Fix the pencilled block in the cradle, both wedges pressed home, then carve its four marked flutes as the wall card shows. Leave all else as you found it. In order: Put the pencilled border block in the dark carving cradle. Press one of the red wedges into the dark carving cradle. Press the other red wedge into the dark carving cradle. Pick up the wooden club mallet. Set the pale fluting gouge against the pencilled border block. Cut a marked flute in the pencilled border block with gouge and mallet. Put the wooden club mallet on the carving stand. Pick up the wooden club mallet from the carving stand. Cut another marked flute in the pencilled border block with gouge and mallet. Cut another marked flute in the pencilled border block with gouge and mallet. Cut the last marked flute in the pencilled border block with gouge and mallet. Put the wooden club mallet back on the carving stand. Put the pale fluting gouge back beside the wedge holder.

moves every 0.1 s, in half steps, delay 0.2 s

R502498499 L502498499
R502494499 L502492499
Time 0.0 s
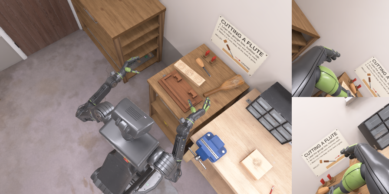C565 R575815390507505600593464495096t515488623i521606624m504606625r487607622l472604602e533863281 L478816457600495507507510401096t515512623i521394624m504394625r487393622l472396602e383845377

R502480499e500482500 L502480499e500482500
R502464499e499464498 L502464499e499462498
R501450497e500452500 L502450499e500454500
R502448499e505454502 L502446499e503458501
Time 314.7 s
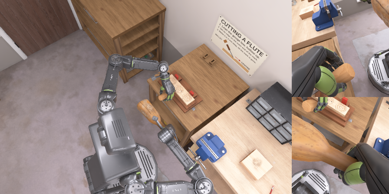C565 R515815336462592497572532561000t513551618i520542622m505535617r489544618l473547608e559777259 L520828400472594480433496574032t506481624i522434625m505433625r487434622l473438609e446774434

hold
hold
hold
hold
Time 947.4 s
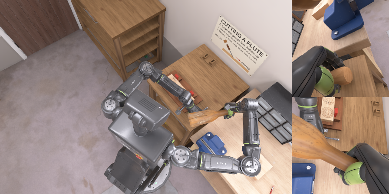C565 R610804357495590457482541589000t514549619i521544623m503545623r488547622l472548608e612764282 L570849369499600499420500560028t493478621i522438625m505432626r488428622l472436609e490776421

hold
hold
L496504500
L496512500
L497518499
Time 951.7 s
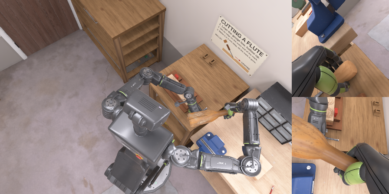C565 R610804357495590457482541589000t514549619i521544623m503545623r488547622l472548608e612764282 L571854373505600501451501587037t515482624i521428625m504431625r488434621l472431609e491787418

Lt503464487m500511496r500505498
Lt503464487i500523493m500512496r500506498l500501500
hold
hold
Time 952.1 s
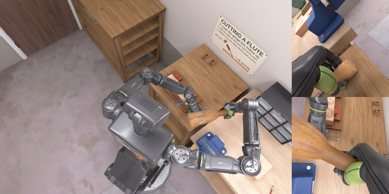C565 R610804357495590457482541589000t514549619i521544623m503545623r488547622l472548608e612764282 L571854374505600501451501587032t516477624i520429625m504431625r488434621l472433609e491787418

L495488498
L492476498500498500500
L486460496500496500500
L484446495497494499500
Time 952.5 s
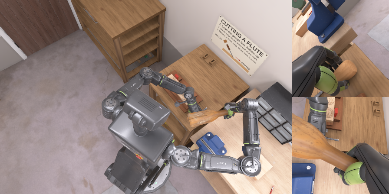C565 R610804357495590457482541589000t514549619i521544623m503545623r488547622l472548608e612764282 L571853373505600501451501587032t516478624i522430625m504432625r487436621l473434609e490787418

L479434495496490500500e485460519
L475428495495488503500e484452520
L474434498493484504500e479454520
L473444501491478505500e472468520
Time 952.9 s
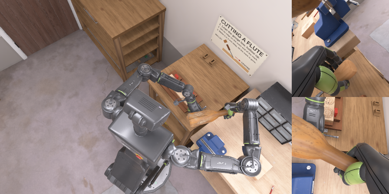C565 R610804357494590457482541589000t514549619i521544623m503545623r488547622l472548608e612764282 L568843373504600500447502585032t516478624i522430625m503432625r487436621l473434609e487780422

L473456505489474506500e467476520
L470464507487470505500e467472520
Re499502503 L469468510485466506500e462472518
L469466510485464506500t502463486r501504499
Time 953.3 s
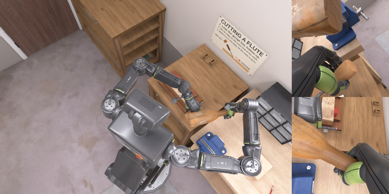C565 R610804357494590458482541589000t514549619i521544623m503545623r488547622l472548608e612763282 L563831373501600494434505575032t516478624i522430625m503432625r487436621l473434609e481772427

L474468512485466506500
L476480515486468508500
L483480523488468507500
L487484530486466508500
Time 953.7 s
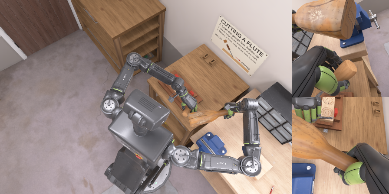C565 R610804357495590457482541589000t514549619i521544623m503545623r488547622l472548608e612763282 L557825375499599483417509555032t516478624i522430625m503432625r488436621l473434609e472766431

L491488534486464508500
L495488537486466508500e478486505
L494490535488468507500e480484504
L496492534487468505500e481488503
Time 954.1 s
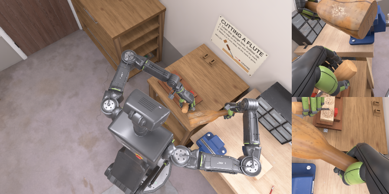C565 R610804357494590457482541589000t514549619i521544623m503545623r488547622l472548608e612763282 L555822380499596473405508531032t516478624i522430625m503432625r488435621l473434609e465763433

L495498528488470504500
L493506524491474505500
L491510516493482504500
L492512511495488503500
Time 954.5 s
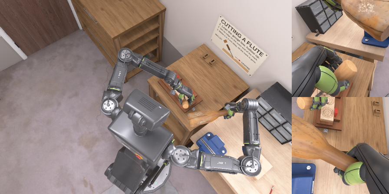C565 R610804357495590457482541589000t514549619i521544623m503545623r488547622l472548608e612763282 L555821387503593464400506508032t515478624i522430625m503432625r488435621l473434609e460760434

L492512507496492502500
L495510503498494501500
hold
Lt501463486m501511496
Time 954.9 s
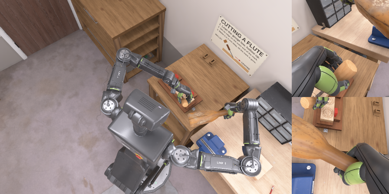C565 R610804357495590457482541589000t514549619i521544623m503545623r488547622l472548608e612763282 L554824390504592460400503497032t515478624i522430625m503432625r488435621l473434609e459760435

hold
hold
L496498500502500499500
L496500502503498501500
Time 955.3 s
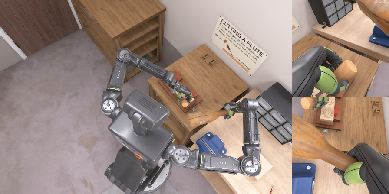C565 R610804357495590457482541589000t514549619i521544623m503545623r488547622l472548608e612763282 L554825390504592460400503495032t515478624i522430625m504432625r488435621l473434609e459760435

L496502502503498501500
L498502501503498501500
L498504501
L496506500
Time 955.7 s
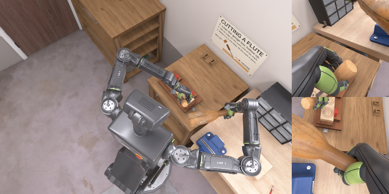C565 R610804357495590457482541589000t514549619i521544623m503545623r488547622l472548608e612763282 L554825391504592461400503495032t515478624i522431625m504432625r488435621l473434609e459760435

L496504500
hold
hold
hold
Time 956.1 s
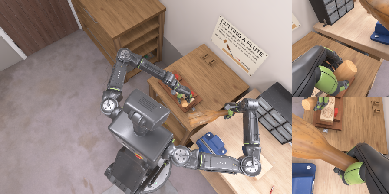C565 R610804357495590457482541589000t514549619i521544623m503545623r488547622l472548608e612763282 L554827391504592462400502494032t515478624i522431625m504432625r488435621l473434609e459760435

L496492497
L498488496
L499494498
L497504499
hold
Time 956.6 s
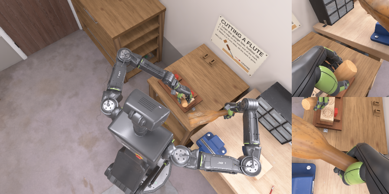C565 R610804357495590457482541589000t514549619i521544623m503545623r488547622l472548608e612763282 L554826391504592462400502494032t515478624i522431625m504432625r488435621l473434609e459760435

hold
hold
L496492500
L496488500
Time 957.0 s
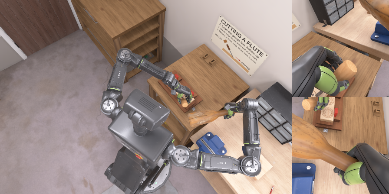C565 R610804357495590457482541589000t514549619i521544623m503545623r488547622l472548608e612763282 L554827391504592462400502494032t515478624i522431625m504432625r488435621l473434609e459761435

L496494500
L496502497
L497504499
hold
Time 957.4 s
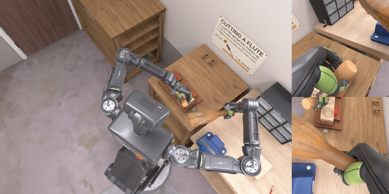C565 R610804357495590457482541589000t514549619i521544623m503545623r488547622l472548608e612763282 L554826391504592462400502494032t515478624i522431625m504432625r488435621l473434609e459760435

hold
Lt503463486i498522493
hold
L495492498
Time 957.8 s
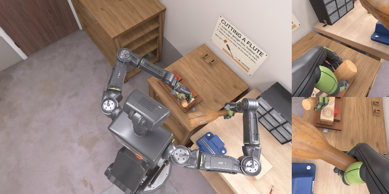C565 R610804357495590457482541589000t514549619i521544623m503545623r488547622l472548608e612763282 L554827391504592462400502494032t515478624i522431625m504432625r488435621l473434609e459761435

L494488497
L495494498e502492499
L495502498
L496504500
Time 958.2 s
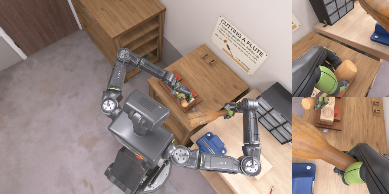C565 R610804357495590457482541589000t514549619i521544623m503545623r488547622l472548608e612763282 L554826391504592462400502494032t515478624i521430625m504432625r488435621l473434609e459760435

hold
L497498499
hold
R496490493499498507500
R498468458496486514500
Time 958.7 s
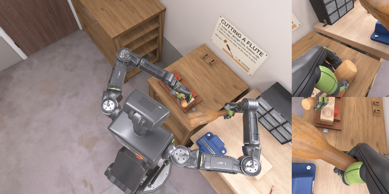C565 R610804357495590457482541589000t514549619i521544623m503545623r488547622l472548608e612763282 L554827391504592462400502494032t515478624i521430625m504432625r488435621l473434609e459760435

R499454439493480517500 L496498497
R491500512500508504500
R482564610509544488500
R476600667515562478500
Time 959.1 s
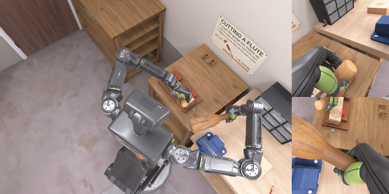C565 R611799349494589455473542587000t513549619i521543622m503545623r488547622l472548608e611763278 L554827391504592462400502494032t515478624i521430625m504432625r488435621l473434609e459760435

R477586651516554480500
R493500513504504503500
R510410372491458525500t509537474i497482489l501499500 Lt508462486i500519494m501510497
R516404357490458524500i497480488
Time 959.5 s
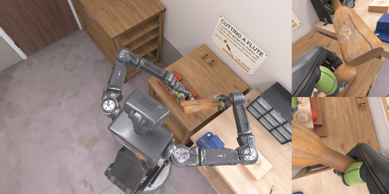C565 R606817378494593464507536593000t513548619i520541622m504545623r488547622l472549609e613767294 L553828393504593463400502493032t509480624i520433625m504432625r488434622l473434609e459760435

R502452428497478515500t509534475i497477486
R499488489t509533476i496476485
R497496511t509533477
hold
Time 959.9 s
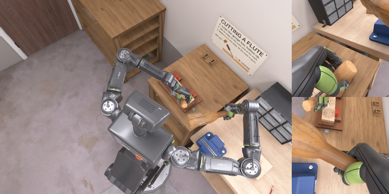C565 R609803355493591458482540590000t514551618i521545623m503545623r488547622l473547609e612764281 L553826389504593463400502494032t514479624i521431625m505432625r488436621l473434609e459760435

hold
hold
hold
L497496495
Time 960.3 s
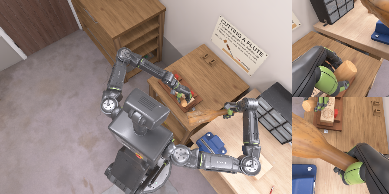C565 R609804357493590457482541589000t514551618i521545623m503545623r488547622l473547609e612764282 L553827392504592462400502494032t515479624i521431625m505432625r488436621l473434609e459760435

L497498495
L497498495
hold
Ri496475484
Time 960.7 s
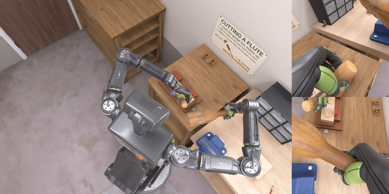C565 R609804356493590457482541590000t514551618i521545623m503545623r488547622l473547609e612764282 L554827390504592462400502494032t515479624i521431625m505432625r488436621l473434609e459760435

hold
hold
L497494499
L497488499
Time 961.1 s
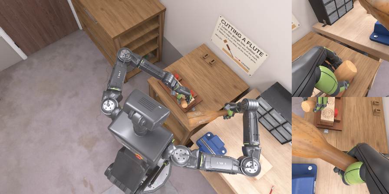C565 R609804356493590457482541589000t514551618i521545623m503545623r488547622l473547609e612764282 L554827390504592462400502494032t515479624i521431625m505432625r488436621l473434609e460760434

L498490501
L497500499
L496506500
hold
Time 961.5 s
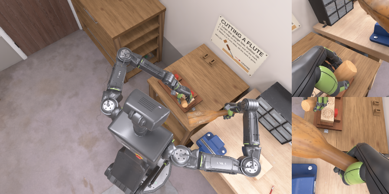C565 R609804356493590457482541589000t514551618i521545623m503545623r488547622l473547609e612764282 L554826390505592462400502494032t515479624i521431625m505432625r488436621l473434609e459759434

Rt509532478
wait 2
Lt506462486
hold
L496498502
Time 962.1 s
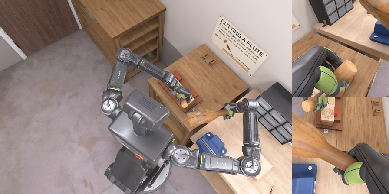C565 R609804356493590457482541589000t514551618i521545623m503545623r488547622l473547609e612764282 L554827390504592462400502494032t515479624i521431625m505432625r488436621l473434609e459760434

L497498504
L497498504t503463486i499522493r500504499
hold
Ri496474483
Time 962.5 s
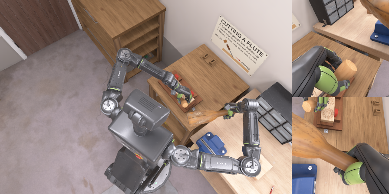C565 R609804356493590457482541589000t514551618i521545623m503545623r488547622l473547609e612764282 L554827391504592462400502494032t517478624i521430625m505432625r488436621l473434609e459760435

hold
L495496498500502500500
L495490498501506497500
L496488500500506496500t502463486
L494494501500506496500
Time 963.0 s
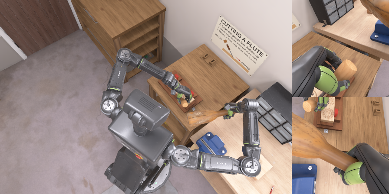C565 R609804356493590457482541589000t514551618i521545623m503545623r488547622l473547609e612764282 L554827391504592462400502495032t517478624i520430625m505432625r488437621l473434609e459760435

L494500501501506497500
L496504500
L497504499
Lt501463486
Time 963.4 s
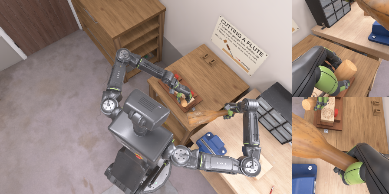C565 R609804356493590457482541589000t514551618i521545623m503545623r488547622l473547609e612764282 L553826391505592462400505499032t517478624i520430625m505432625r488437621l473434609e458762435

hold
Rt509531479
hold
L496494497
